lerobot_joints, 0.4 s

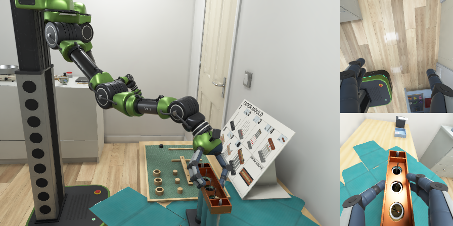R joints 48 52 49 3 -47 106, 572 -885 1009, -9 -77 -63, -98 -2 17, 42, tips 0 -29 144, 12 29 147, -12 31 146. L joints 54 16 77 38 -79 107, 441 593 750, 1 1 -100, 96 -28 1, 126, tips 0 75 145, 12 -74 147, -12 -74 147. Torso joints 600. Base. Camera 339 -1446 1407, 18 93 -33, 98 -17 5
{"right_j1.pos": 48.3, "right_j2.pos": 51.8, "right_j3.pos": 48.6, "right_j4.pos": 2.9, "right_j5.pos": -47.0, "right_j6.pos": 106.4, "right_grip.pos": 33, "right_thumb_x.pos": 0.0, "right_thumb_y.pos": -28.9, "right_thumb_z.pos": 144.1, "right_index_x.pos": 11.5, "right_index_y.pos": 29.3, "right_index_z.pos": 146.6, "right_middle_x.pos": -11.5, "right_middle_y.pos": 30.9, "right_middle_z.pos": 146.2, "left_j1.pos": 53.6, "left_j2.pos": 16.5, "left_j3.pos": 76.6, "left_j4.pos": 38.3, "left_j5.pos": -79.1, "left_j6.pos": 107.1, "left_grip.pos": 100, "left_thumb_x.pos": 0.0, "left_thumb_y.pos": 75.2, "left_thumb_z.pos": 145.4, "left_index_x.pos": 11.5, "left_index_y.pos": -74.1, "left_index_z.pos": 146.5, "left_middle_x.pos": -11.5, "left_middle_y.pos": -74.1, "left_middle_z.pos": 146.5, "t1.pos": 599.7, "forward.pos": 0.0, "left.pos": 0.0, "turn_left.pos": 0.0}

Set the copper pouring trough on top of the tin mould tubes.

{"right_j1.pos": 48.3, "right_j2.pos": 51.6, "right_j3.pos": 47.4, "right_j4.pos": 2.9, "right_j5.pos": -45.3, "right_j6.pos": 106.7, "right_grip.pos": 21, "right_thumb_x.pos": 0.0, "right_thumb_y.pos": -5.6, "right_thumb_z.pos": 137.0, "right_index_x.pos": 11.5, "right_index_y.pos": 6.8, "right_index_z.pos": 139.9, "right_middle_x.pos": -11.5, "right_middle_y.pos": 6.4, "right_middle_z.pos": 139.0, "left_j1.pos": 53.6, "left_j2.pos": 16.5, "left_j3.pos": 76.5, "left_j4.pos": 38.3, "left_j5.pos": -79.1, "left_j6.pos": 107.1, "left_grip.pos": 100, "left_thumb_x.pos": 0.0, "left_thumb_y.pos": 75.2, "left_thumb_z.pos": 145.4, "left_index_x.pos": 11.5, "left_index_y.pos": -74.1, "left_index_z.pos": 146.5, "left_middle_x.pos": -11.5, "left_middle_y.pos": -74.1, "left_middle_z.pos": 146.5, "t1.pos": 599.7, "forward.pos": 0.1, "left.pos": 0.0, "turn_left.pos": 0.0}
